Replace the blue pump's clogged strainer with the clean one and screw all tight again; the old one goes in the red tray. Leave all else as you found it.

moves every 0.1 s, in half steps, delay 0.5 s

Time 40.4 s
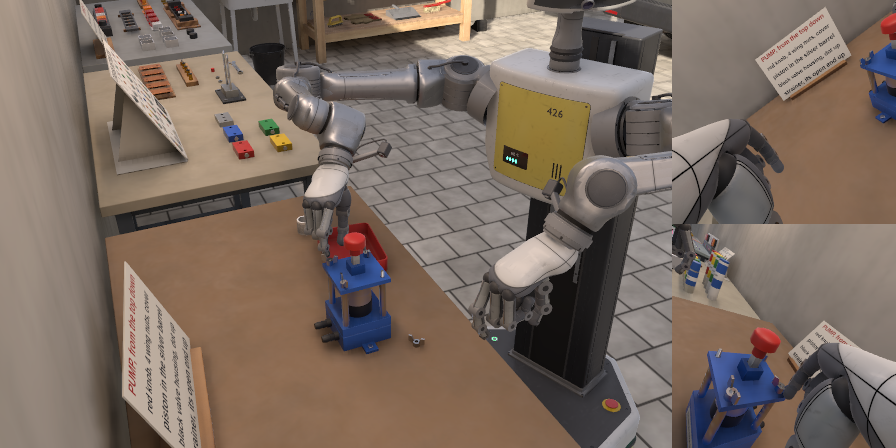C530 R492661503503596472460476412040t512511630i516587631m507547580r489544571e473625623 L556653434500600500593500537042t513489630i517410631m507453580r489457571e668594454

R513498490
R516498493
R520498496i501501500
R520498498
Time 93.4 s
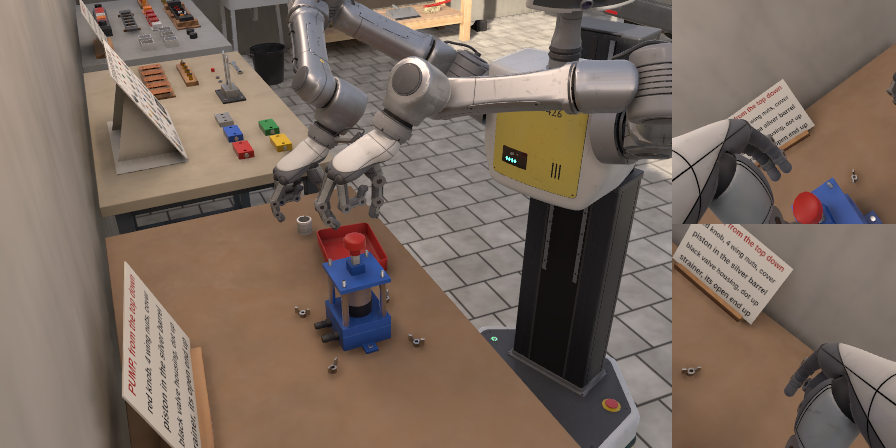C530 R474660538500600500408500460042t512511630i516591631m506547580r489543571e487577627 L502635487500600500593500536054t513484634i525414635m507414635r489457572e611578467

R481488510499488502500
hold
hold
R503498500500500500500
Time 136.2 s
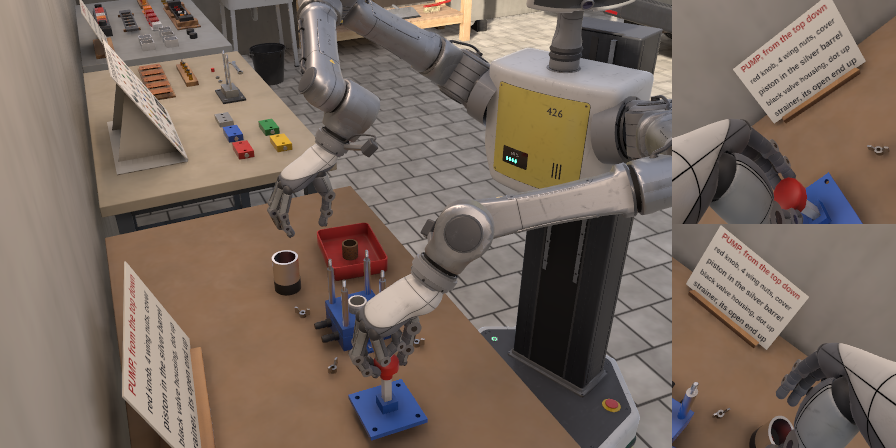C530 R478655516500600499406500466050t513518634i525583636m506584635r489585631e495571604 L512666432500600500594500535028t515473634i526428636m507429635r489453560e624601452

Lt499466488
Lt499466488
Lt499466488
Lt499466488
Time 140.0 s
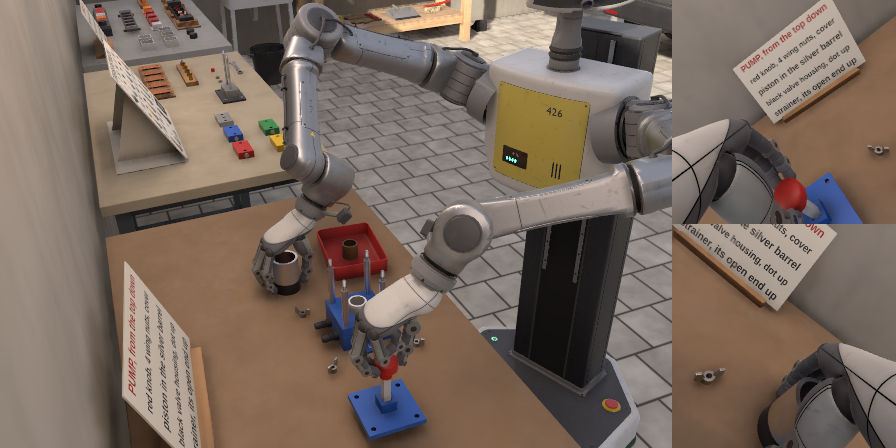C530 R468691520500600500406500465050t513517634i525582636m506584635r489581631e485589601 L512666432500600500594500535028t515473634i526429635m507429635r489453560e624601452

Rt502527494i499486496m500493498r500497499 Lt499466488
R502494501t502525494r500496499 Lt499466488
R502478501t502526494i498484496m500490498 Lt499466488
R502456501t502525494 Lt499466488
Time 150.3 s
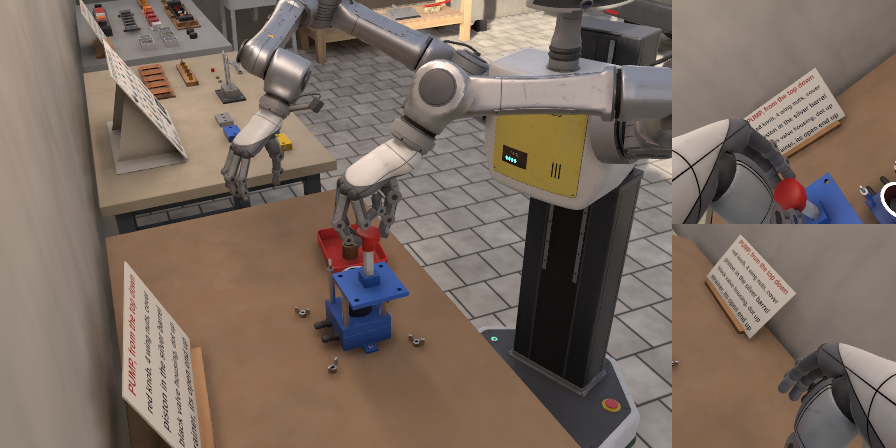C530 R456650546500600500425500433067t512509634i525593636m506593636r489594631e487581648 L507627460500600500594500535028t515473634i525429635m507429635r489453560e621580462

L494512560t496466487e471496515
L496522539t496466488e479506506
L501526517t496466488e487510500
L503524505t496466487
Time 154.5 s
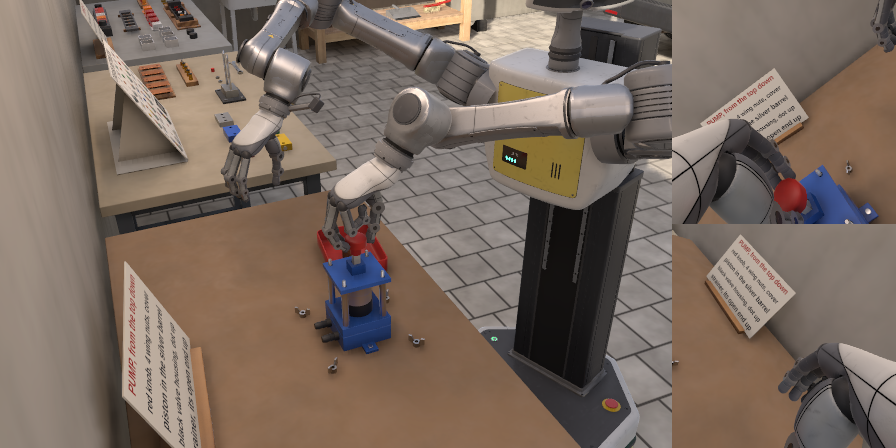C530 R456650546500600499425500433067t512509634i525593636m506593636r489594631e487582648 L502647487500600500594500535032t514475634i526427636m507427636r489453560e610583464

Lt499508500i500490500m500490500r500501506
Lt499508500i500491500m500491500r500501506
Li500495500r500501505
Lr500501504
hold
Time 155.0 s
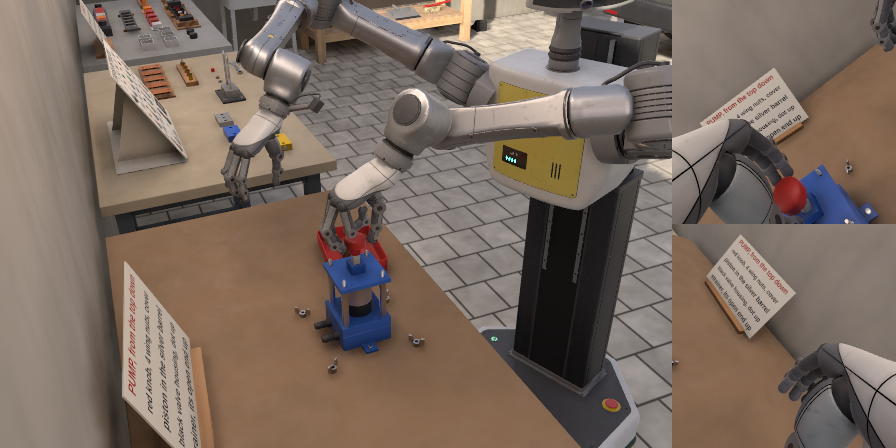C530 R456650546500600499425500433067t512509634i525593636m506593636r489594631e487582648 L502647487500600500594500535044t514480634i525419636m507420636r489455563e610584464

L503498500
hold
L503488500e499494504
L503472500e501484508
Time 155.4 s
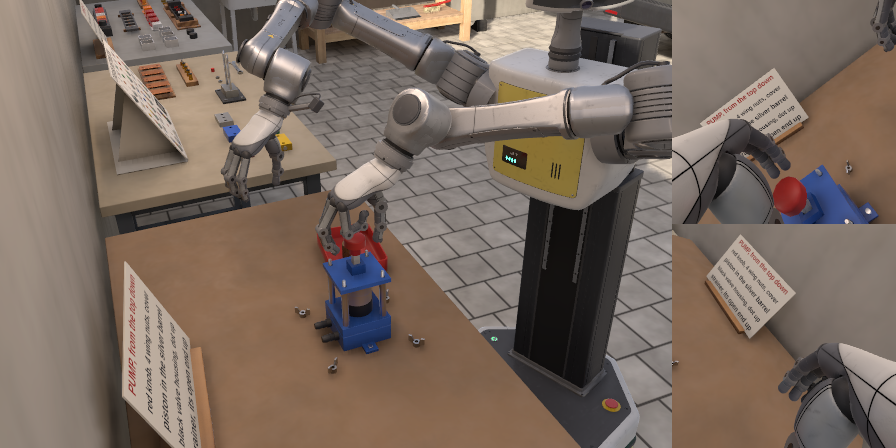C530 R456650546500600499425500433067t512509634i525593636m506593636r489594631e487582648 L502647487500600500594500535063t512489634i525409635m507410635r489456570e610584464

L511462493
L524460487
L535464480
R504496498 L541468477
L533478483
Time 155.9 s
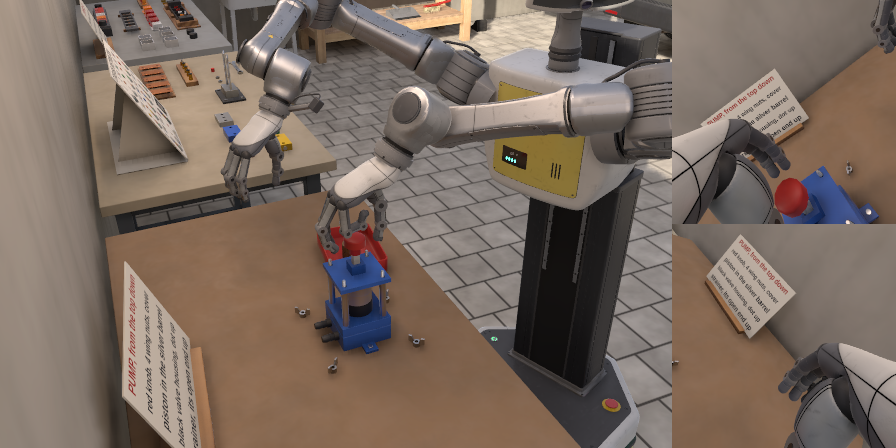C530 R456650546500600500425500433067t512509634i525593636m506593636r489594631e487582648 L502645487500600500594500535064t512489634i525409635m507409635r489456571e610583464

R503498500 L516488493
L504496498
hold
hold
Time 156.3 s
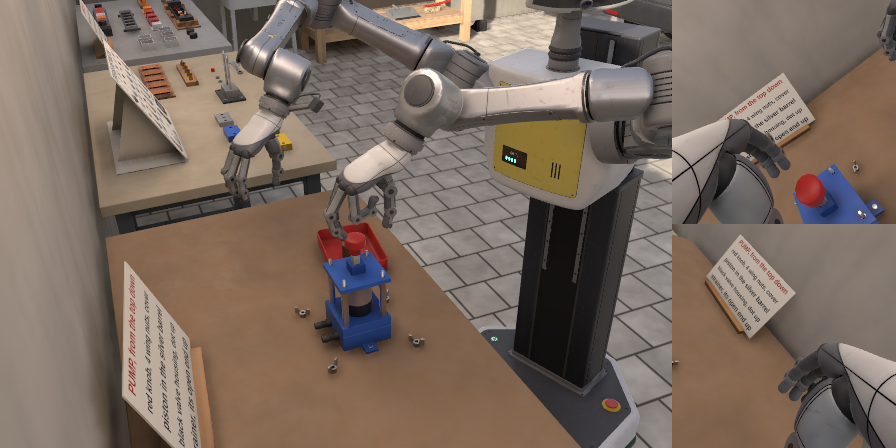C530 R456650546500600499425500433067t512509634i525593636m506593636r489594631e487582648 L507638483500600500594500535064t512489634i525409635m507409635r489456571e616579464

Rt500499500i500501500m500499500
Rt499495501i498506501m499487496r499492499
Rt498489501i495513501m499467480r498474490
Rt498485499i493516499m500461460r499455467 L503498500
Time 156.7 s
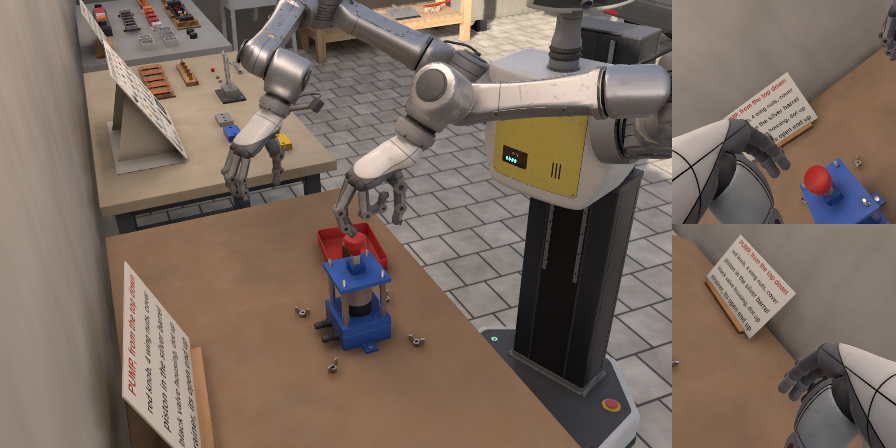C530 R456650546500600499425500433067t512509634i525593636m506593636r489594631e487582648 L510636482500600500594500535064t512489634i525409635m507409635r489456571e620578463

Rt498487498i494512497m501472458r501460451
Rm501488471r501480455
Rr501496475
Rm500499493
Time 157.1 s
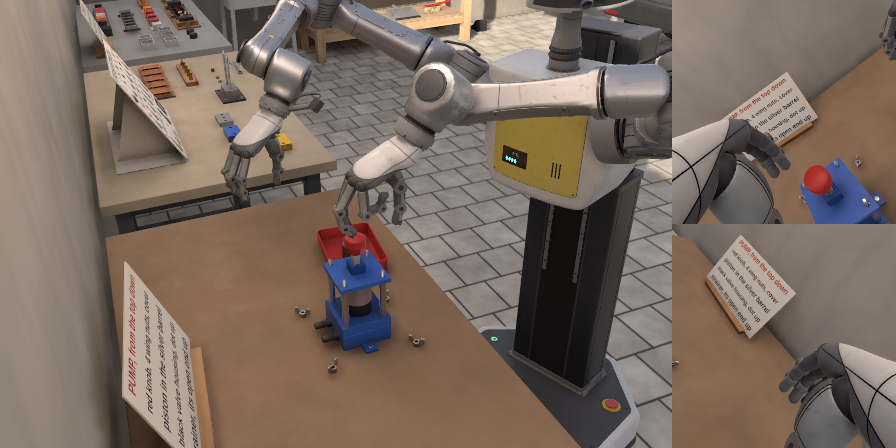C530 R456650546500600499425500433069t511505635i523597636m506583633r488588630e487582648 L510636482500600500594500535064t512489634i525409635m507409635r489456571e620578463

Rm500500495r501500497
R511498496500504500500t501506501i500498500 L515498489
R524498487500514500500t502509501i500495500 L533498470
R542498475500522500500t502511501i500493500 L552500447e552506482
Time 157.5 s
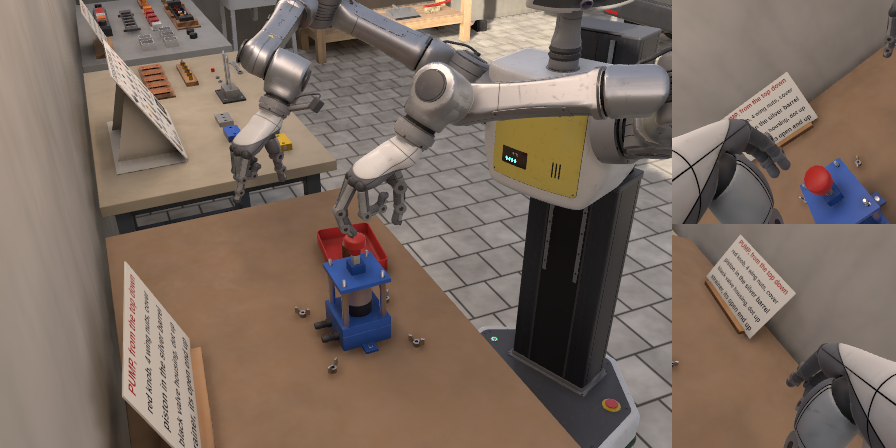C530 R456650546500600499425500433071t509491633i517609635m506547586r488543577e487582648 L510636482500600500594500535064t512489634i525409635m507409635r489456571e620578463

R557500467502530501500t502511500i500496499 L569504430e569510477
R564502462502534501500t502510498i500497498 L577506424502498501500e578516477
R566504462502536501500t502510495i499495499e514464412 L577508424e578520479
R566506462501536498500t502509492i499493496e519466406 L575510424e574520484
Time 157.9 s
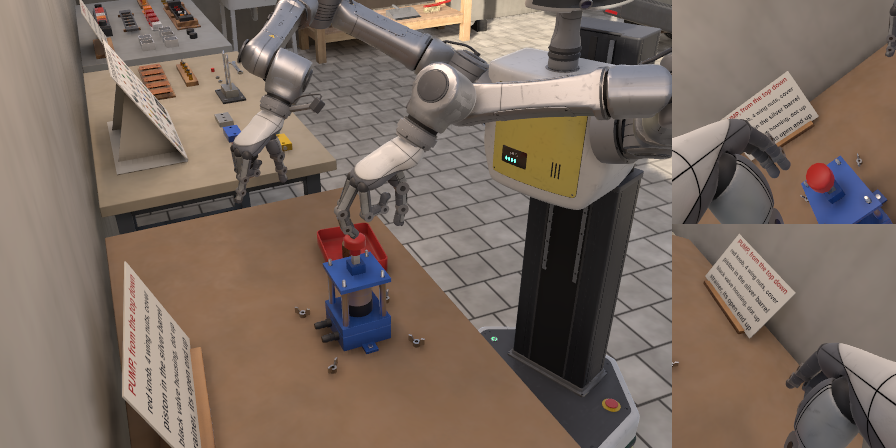C530 R456650546500600499424500435066t509494634i517605636m506547580r490543572e487581648 L511636480500600499594500535064t512489634i525409635m507409635r489456571e621578463

R565508461500536500500t503509490i500490493 L575512424e570520489
R566512462500536500500t502509493i500490490 L575516424500498497500
R569512459500536500500t502509497i501491492 L573522426
R569514459500536500500t501507499i501491495 L569530430500498500500
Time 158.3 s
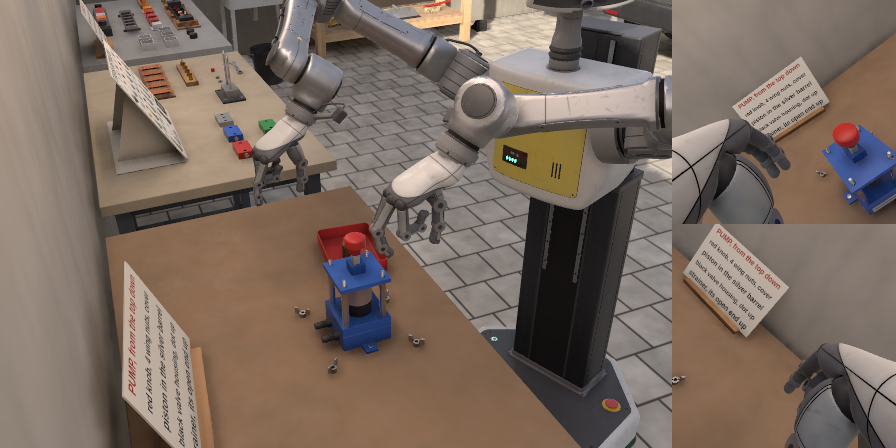C530 R468651538500600499411500454048t512508633i517598636m506547580r490543572e489575637 L526637465499600500593501536064t512489634i525409635m507409635r489456571e636580458

R569516459500536500500i501491498 L564540437
R568522460501536498500i500494500 L552540447
R564526465501536498500t500502500i500495500 L537532463
R561536465500532500500t501504500i501496500e538518406 L521520481e510504501
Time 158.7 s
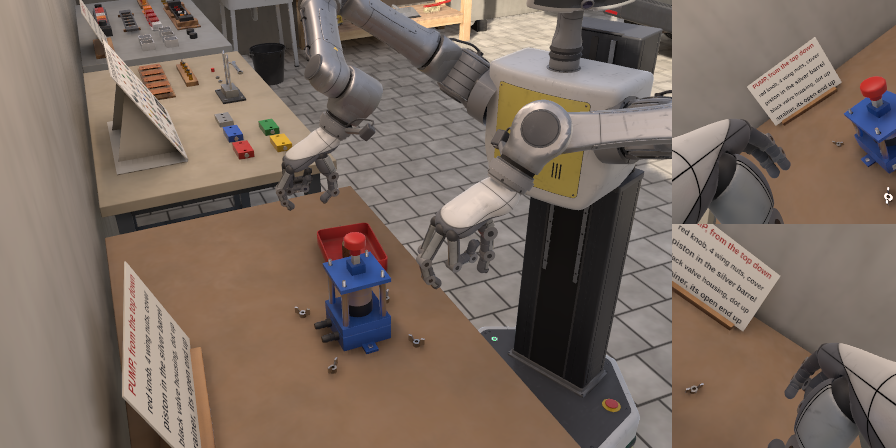C530 R482653530500600499402500480029t515520623i516584627m506547580r490543572e493568617 L541640449500600500593500536064t512489634i525409635m507409635r489456571e653585455

R562548464500528500500
R564558465500524500500t500501499
R557564467500520500500t500506498i501492497m500500498r500501498
R545560475498516499500t500501500i500499500m501500500r499500500 L500498503
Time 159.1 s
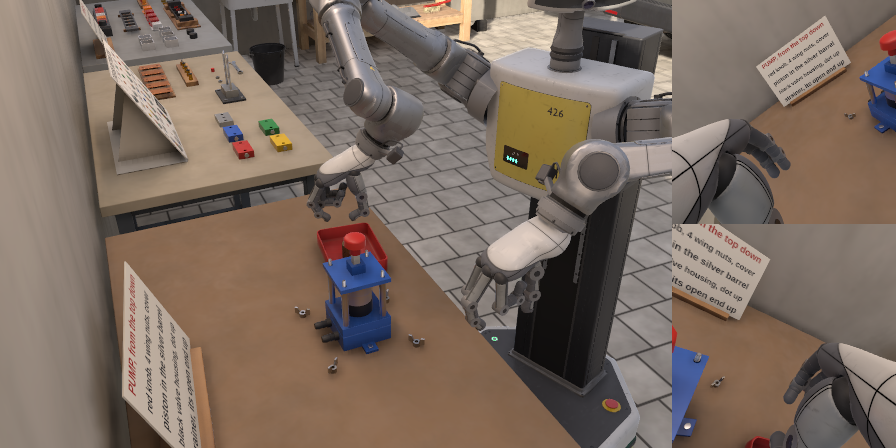C530 R497658520500600500400500507019t516526622i517575624m506547580r490543572e500568596 L554649435499600501593500537064t512489634i525409635m507409635r489456571e666591455

R531546485498512499500t500507499i500494498m500500499r500500499
R519526493498508499500t500499501i499503501m500500501r500500501
R508510499m500500501
hold
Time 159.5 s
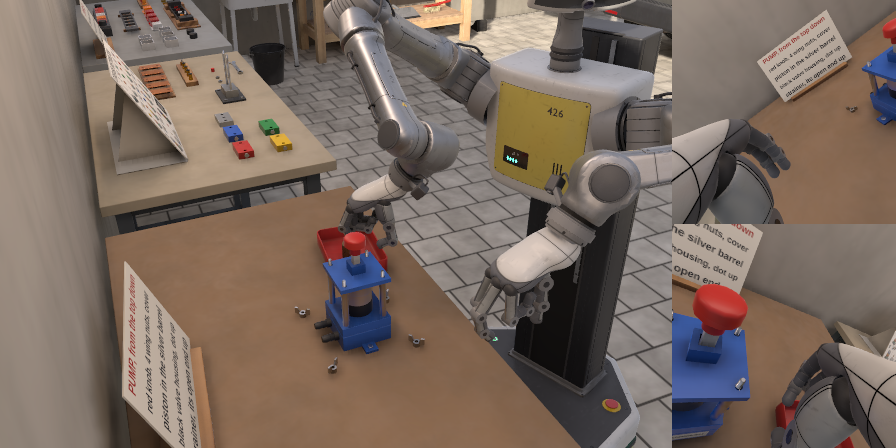C530 R511669512500600500404500527014t516529622i518571624m506547580r490543571e508573576 L556650434500600500593500537064t512489634i525409635m507409635r489456571e668591455

hold
hold
hold
hold
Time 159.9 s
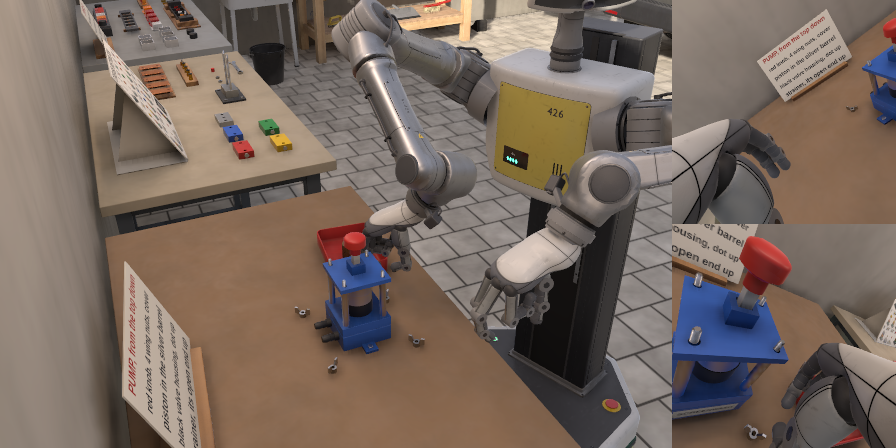C530 R517678508500600500406500535008t517533621i518568623m507547579r489543571e512581566 L556651433500600500593500537064t512489634i525409635m507409635r489456571e668591455

R496498505 L498498506
hold
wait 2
R504524508500496500500
R505548512500494500500
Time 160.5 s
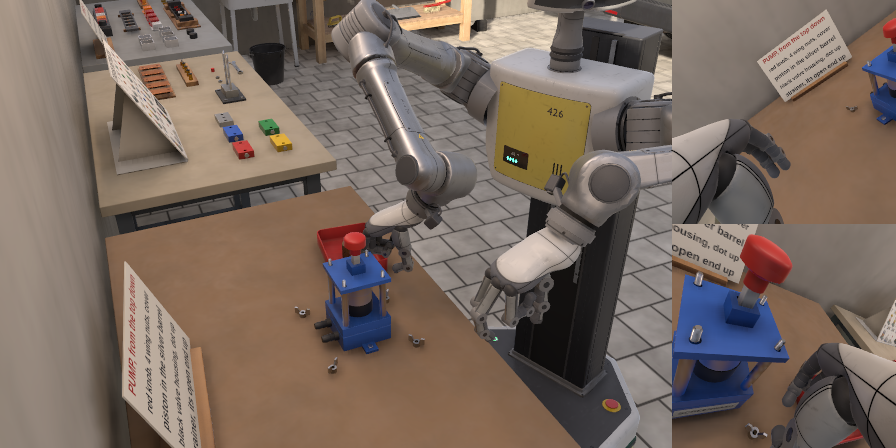C530 R517678508500600500406500535011t516531622i518571623m507547580r489544571e512581566 L556651433500600500593500537064t512489634i525409635m507409635r489456571e668591455

R505558512500494500500
R505552510500494500500
R504544508e504524483
R500532506e506520484
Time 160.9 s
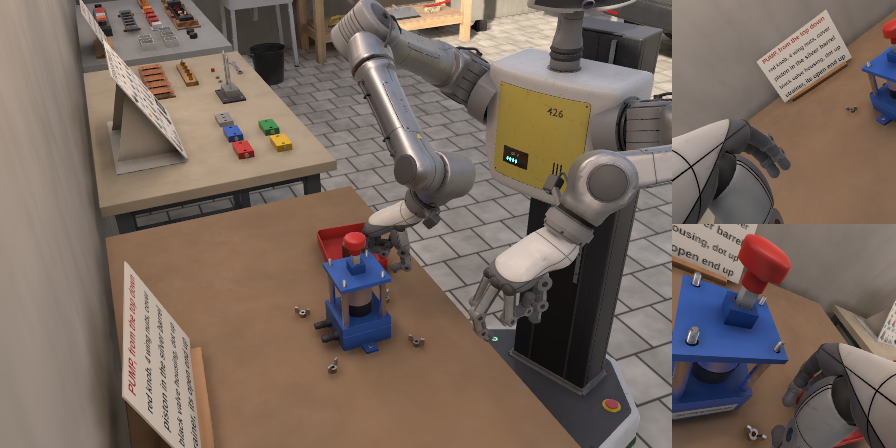C530 R516678509500600500406500535011t516531622i518571623m507547580r489544571e512581566 L556651434500600500593500537064t512489634i525409635m507409635r489456571e668591455

R502516504e502516488
R500504503
L499498504
hold
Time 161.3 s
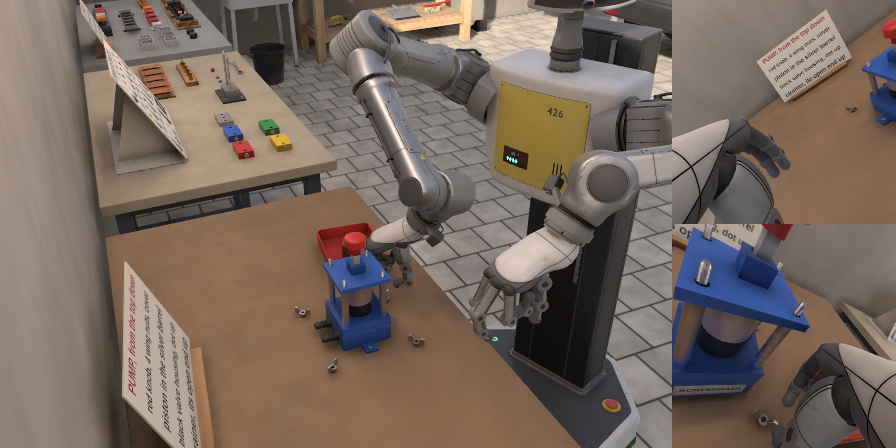C530 R517689510500600500405500531011t516531622i518571623m507547580r489544571e510587563 L556651434500600500593500537064t512489634i525409635m507409635r489456571e668591455

Rt500501500i500499500
Rt501504500i501496500
hold
Rt501504500i501496500
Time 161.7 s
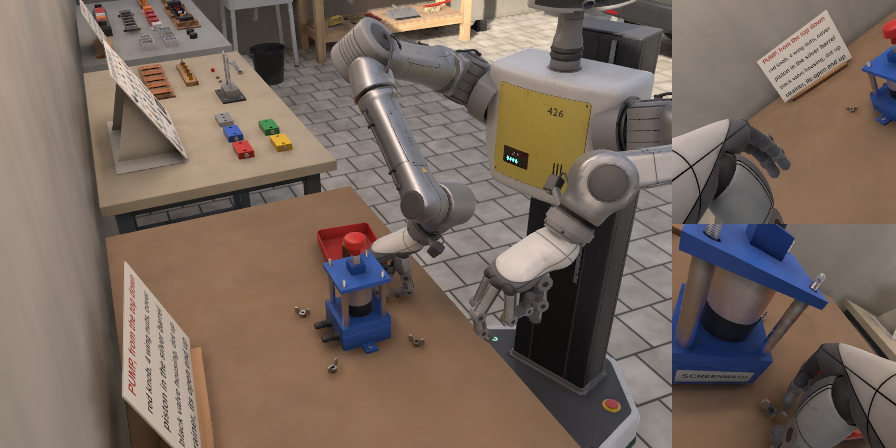C530 R517694511500600500405500531011t516531622i518571623m507547580r489544571e511589562 L556651434500600500593500537064t512489634i525409635m507409635r489456571e668591455

Rt501504500i500496500
Rt501504500i500496500
Rt501504500i500496500
Rt500504500i500496500
Rt500504500i500496500
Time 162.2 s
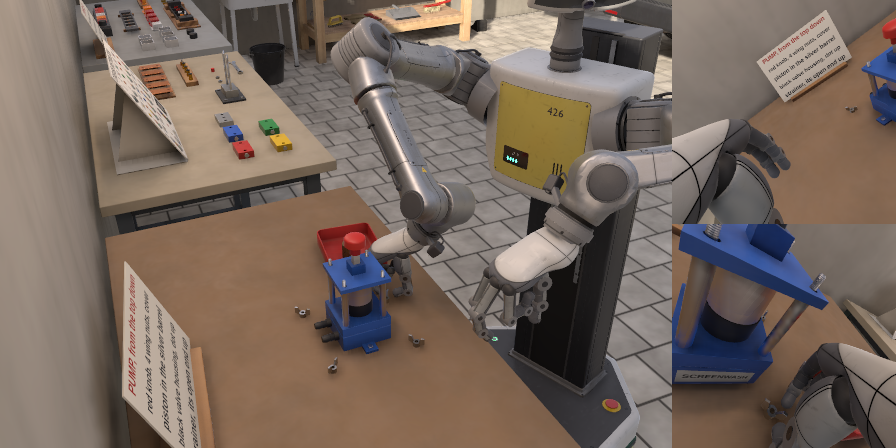C530 R517694511500600500405500531007t517534622i519568623m507547580r489544571e511589562 L556651434500600500593500537064t512489634i525409635m507409635r489456571e668591455

Rt501504500i501495500
Rt501504500i501495500
Rt499500500i500499500
Rt501506497i501494496m500500499r500500499
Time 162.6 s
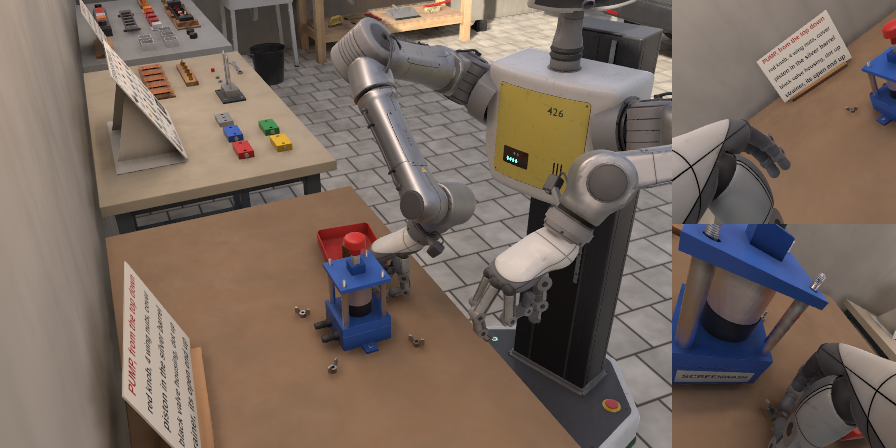C530 R517694511500600500405500531000t518539622i519563624m507547580r489544571e511589562 L556651434500600500593500537064t512489634i525409635m507409635r489456571e668591455

Rt501512494i502488492m500500497r500500497
R500498503t502517492i503484490m500500496
R500486503t501516493r500500497
R500470503t501516494i503486492m500500497r500500497
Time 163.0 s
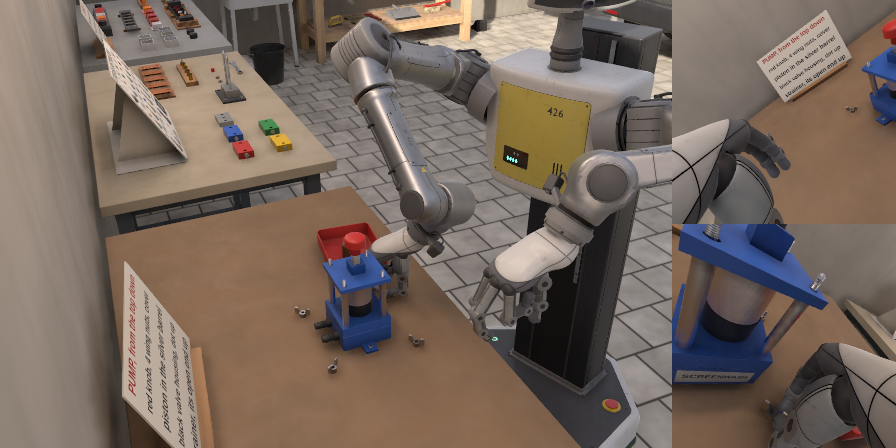C530 R517694511500600500405500531000t518543622i520559624m507547580r489544571e511589562 L556651434500600500593500537064t512489634i525409635m507409635r489456571e668591455

R500450503t501515494m500500497r500500497
R500434503t501515494m500500497r500500497
R500414503t501515493m500500497r500501497
R500398503t501515493m500500497r500501497
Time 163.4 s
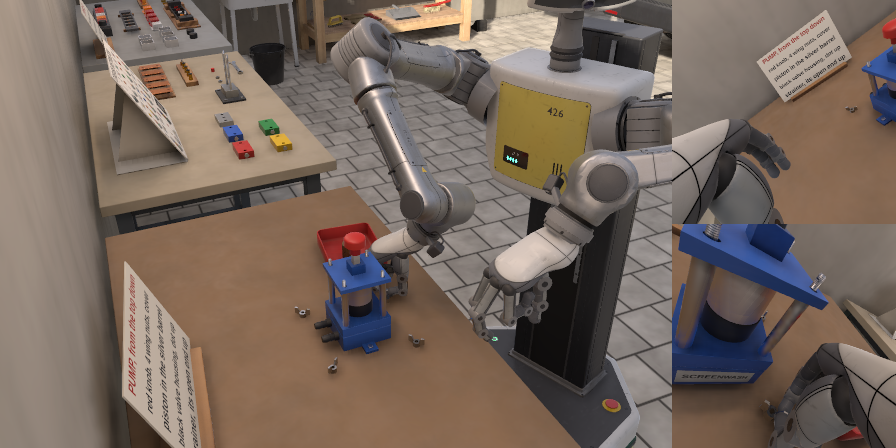C530 R517694511500600500405500531000t519544621i520558623m507547577r489544569e511589562 L556651434500600500593500537064t512489634i525409635m507409635r489456571e668591455

R500392500500502500500t501515493m500500497r500501497
R494396495500506500500t501515493m500501497
R478412479500514500500t501515493r500501498
R463434466502520501500t501515493m500501498e518494489
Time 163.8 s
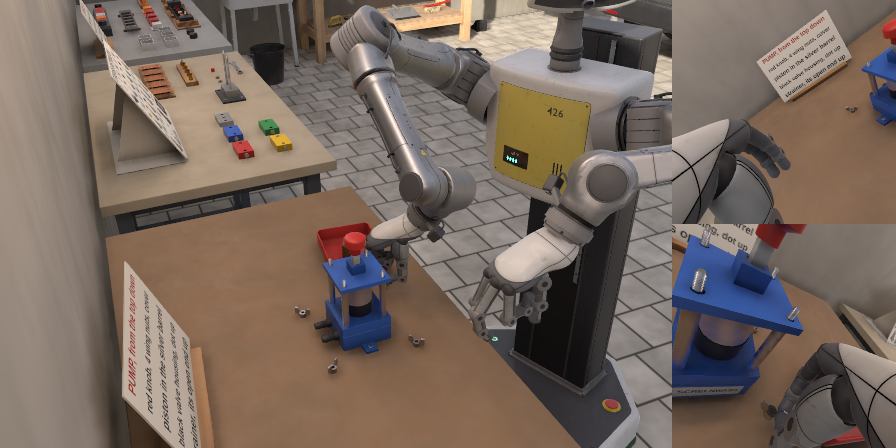C530 R517684511500600500405500530000t519544622i519558623m507547573r489544565e511583565 L556651434500600500593500537064t512489634i525409635m507409635r489456571e668591455

R460466461502514501500t501515493m500501499r500501499
R468490467t501515493
R480500483t501515493
Rt501515493
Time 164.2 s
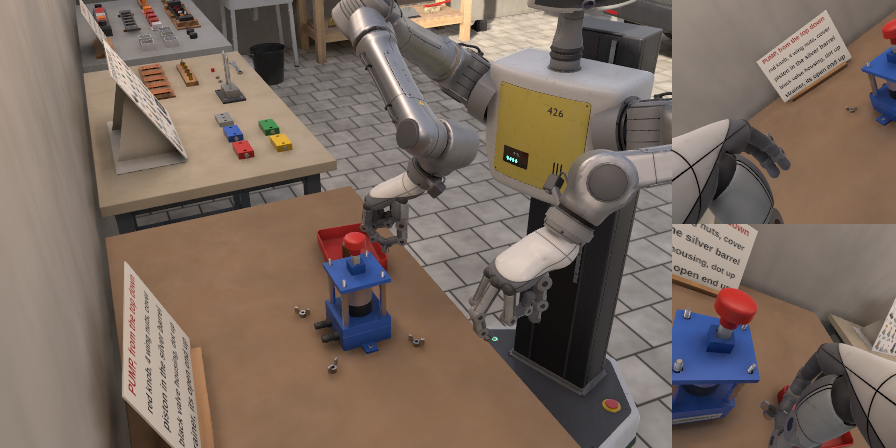C530 R517662510500600500405500532000t519544621i519558623m507547569r489545561e512572573 L556650434500600500593500537064t512489634i525409635m507409635r489456571e668591455

Rt501515493
Rt501515493
Rt501515493
Rt501515493
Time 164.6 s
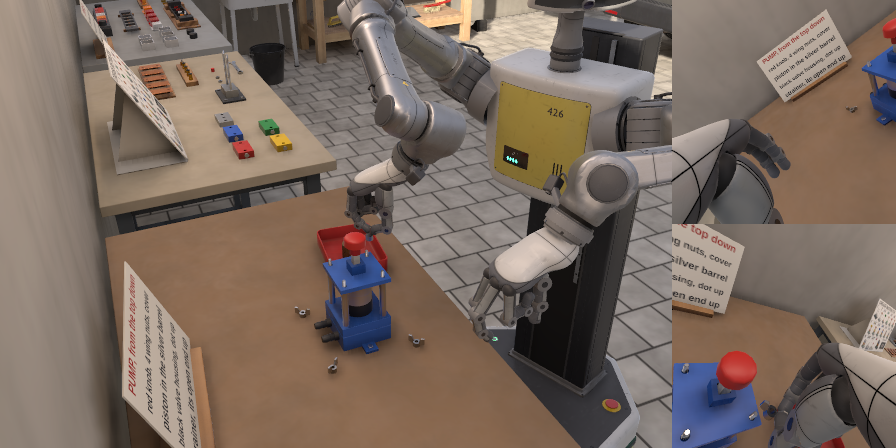C530 R509653502500600501409500541000t519544621i519558623m507549568r489546560e515572570 L556651434500600500593500537064t512489634i525409635m507409635r489456571e668591455

R500500503t501515493
Rt501515493
Rt501515493
Rt501515493
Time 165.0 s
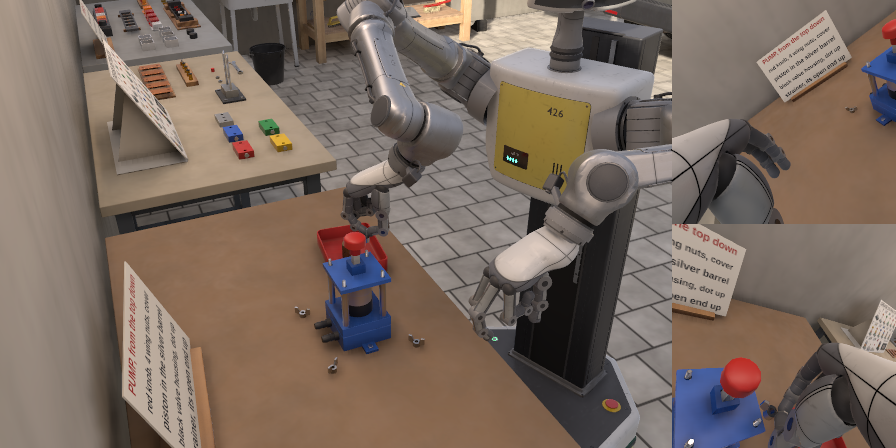C530 R508653502500600500409499541000t519544621i519558623m507549568r489546560e515572570 L556650434500600500593500537064t512489634i525409635m507409635r489456571e668591455

Rt501515493
Rt501515493
R503506503t501515493
R505518504498502499500t501515493
R502522504t501515493
R499516504t501515493
R499508504t501515493
Rt501515493
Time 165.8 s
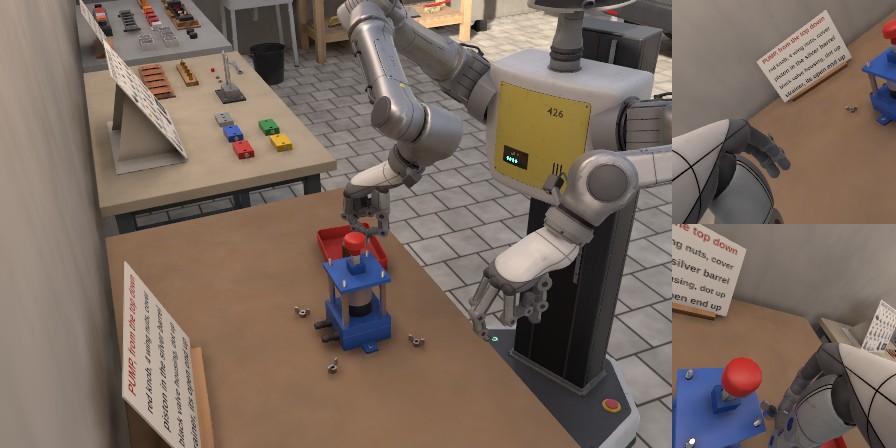C530 R508654501500600500409499541000t519544621i519558623m507549568r489546560e515572570 L556651434500600500593500537064t512489634i525409635m507409635r489456571e668591455

R502500504t501515493
R503502503t501515493
R504502501t501515493
R504500501t501515493
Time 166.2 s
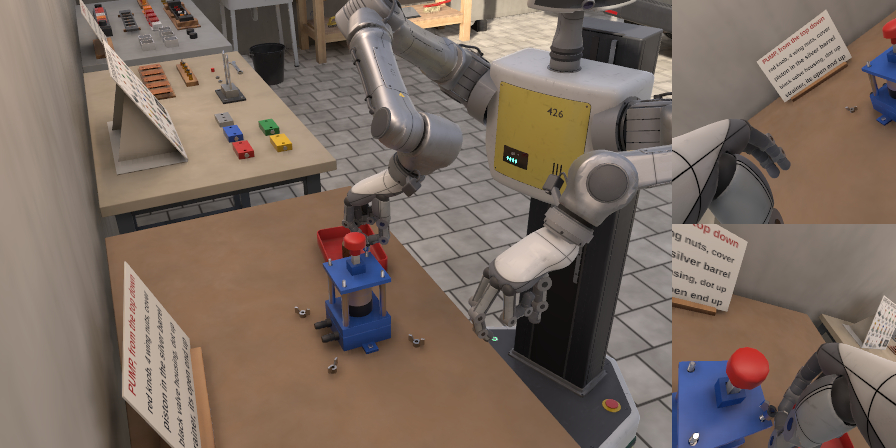C530 R508658502500600500409500542000t519544621i519558623m507549568r489546560e514574569 L555651434500600500593500537064t512489634i525409635m507409635r489456571e668591455

R503500500t501515493
R502500501t501515493
R500502503t501515493
R497504503t501515493
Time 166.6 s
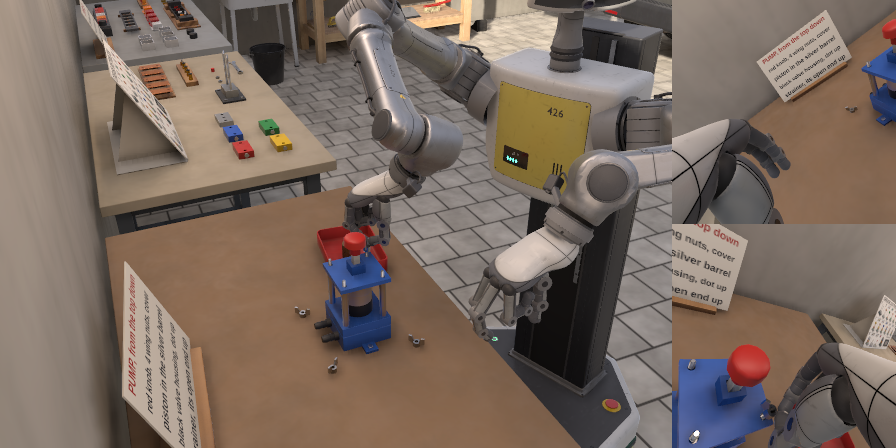C530 R509658502500600500409500542000t519544621i519558623m507549568r489546560e514575569 L556651434500600500593500537064t512489634i525409635m507409635r489456571e668591455

R497504503t501515493
Rt501515493
Rt501515493
Rt501515493
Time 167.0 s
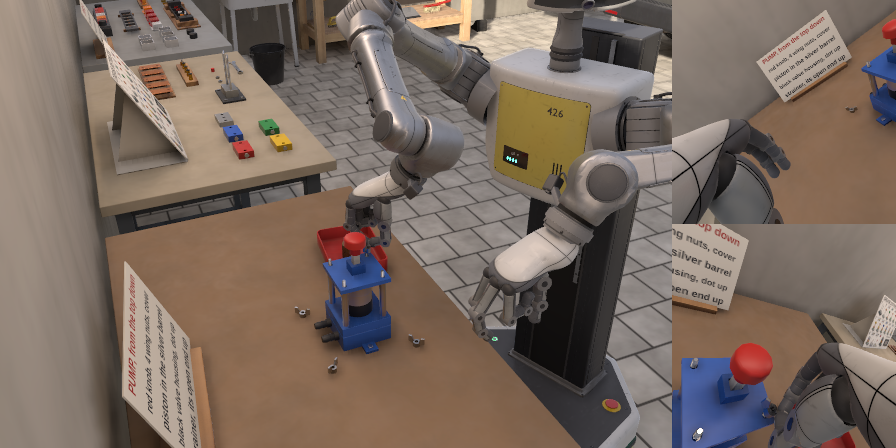C530 R509659501500600500409500542000t519544621i519558623m507549568r489546560e514575568 L556651434500600500593500537064t512489634i525409635m507409635r489456571e668591455

Rt501515493
Rt501515493
Rt501515493i503486492
Rt501515493
R500496506t501515493
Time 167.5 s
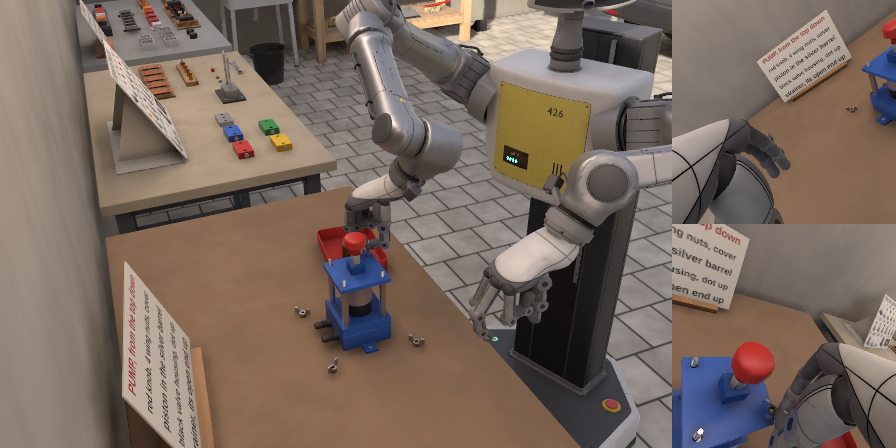C530 R509660501500600500409500542000t519544621i519558623m507549568r489546560e514576568 L556651434500600500593500537064t512489634i525409635m507409635r489456571e668591455

Rt501515493
R500498503t501515493
Rt501515493
Rt501512495i502489494
R500500503t500504498i500496498
R502502504t500499500i500501500
hold
R500500503t500499500
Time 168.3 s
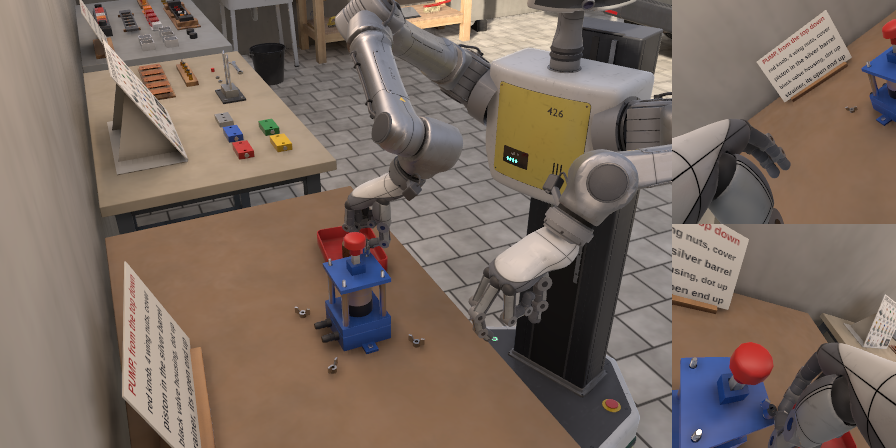C530 R509659501500600500409500542000t519544621i519558623m507549568r489546560e514575568 L556651434500600500593500537064t512489634i525409635m507409635r489456571e668591455

Ri500501500
Rt500497500i500503500
Rt499493500i499507500m500499504r500499503
Rt498489500i498510500m500499506r500498506
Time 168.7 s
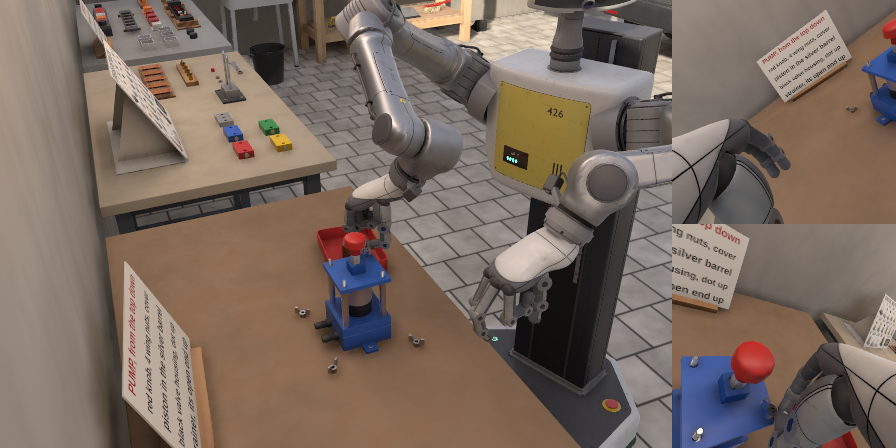C530 R509660501500600500409500542000t518543622i519559623m507549568r489546560e514576568 L556651434500600500593500537064t512489634i525409635m507409635r489456571e668591455

R502498501499498507500t498488500i498511500m500500506r500497507
R505498497500498513500t498488500i499511500m499500507r500499506
R510500495499500517500t498489500i499510500m499500506r500500505
R511500493497500519500t498489502i499510502m500499505
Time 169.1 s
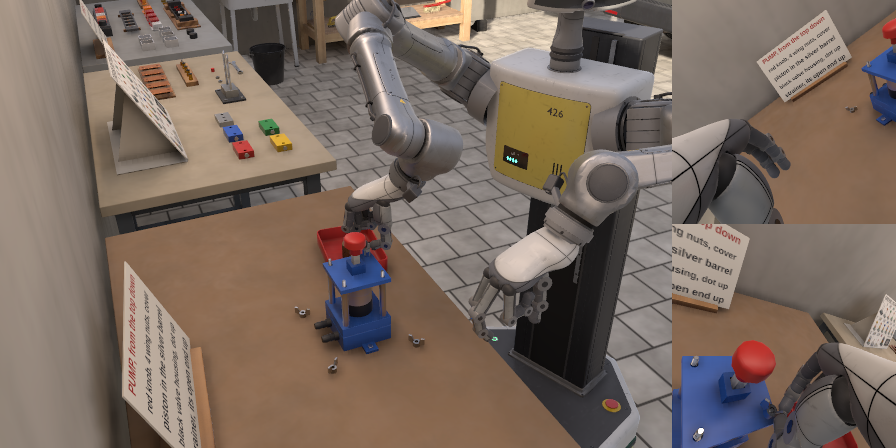C530 R509660501500600500409500542000t518540622i519562623m507549568r489546560e514576568 L556651434500600500593500537064t512489634i525409635m507409635r489456571e668591455

R509500492497498519500t498489506i499511506r500500502
R509500492497498519500t498491508i500510508
R510502495499500520500i500506505
R510500495499500520500
